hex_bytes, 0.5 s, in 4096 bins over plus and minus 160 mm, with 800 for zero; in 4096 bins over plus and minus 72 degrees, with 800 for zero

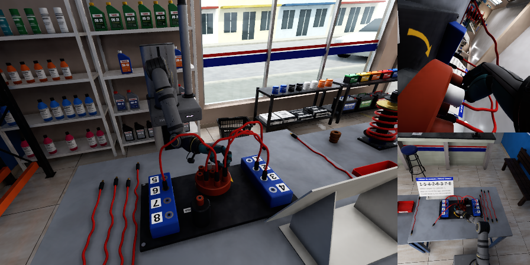R 70 424 529, 37 23 -90, 92 -23 32, 9, tips 8 29 103, 18 49 106, 3 52 106. Base. Camera 531, -2 48 88, 100 5 0

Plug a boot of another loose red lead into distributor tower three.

7F681E8168297FD773FFF7E88157F2800800800800800800800800800
